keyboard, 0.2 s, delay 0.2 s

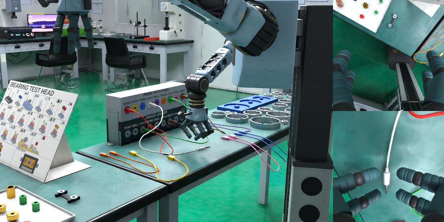R 117 493 1544, 1 100 -1, -63 1 78, 21, tips 19 -19 109, 19 18 109, -19 18 109, -19 -19 109. L -237 95 1094, 0 100 0, 20 0 98, 112, tips 19 66 131, 19 -66 131, -19 -66 131, -19 66 131. Base. Camera 538, 0 24 97, 100 0 0

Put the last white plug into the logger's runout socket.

R> f18 s1 e1 j1
